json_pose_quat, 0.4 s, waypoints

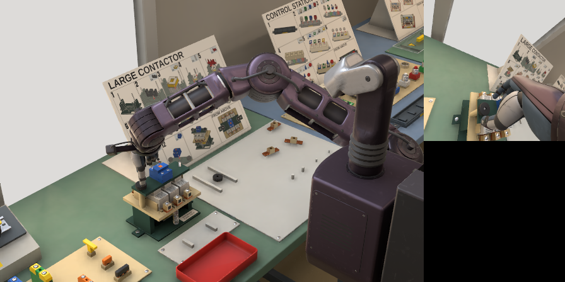R 538 115 155, -1 0 -100, 83 -56 0, 25, tips 13 13 105, 12 65 105, 5 37 62, -9 34 56, -18 32 50. Base. Camera -394 896 979, 58 -63 -52, -74 -67 -1
{"arm": {"position": [0.538, 0.115, 0.155], "rotation": [0.001, -0.883, -0.469, 0.002], "gripper": 0.025, "thumb": [0.013, 0.013, 0.105], "index": [0.012, 0.065, 0.105], "middle": [0.005, 0.037, 0.062], "ring": [-0.009, 0.034, 0.056], "little": [-0.018, 0.032, 0.050]}, "base": [0.000, 0.000, 0.000]}

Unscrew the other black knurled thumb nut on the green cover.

{"arm": {"position": [0.539, 0.114, 0.140], "rotation": [-0.003, -0.887, -0.461, 0.002], "gripper": 0.015, "thumb": [0.013, 0.023, 0.105], "index": [0.012, 0.056, 0.106], "middle": [0.005, 0.037, 0.061], "little": [-0.018, 0.033, 0.049]}}
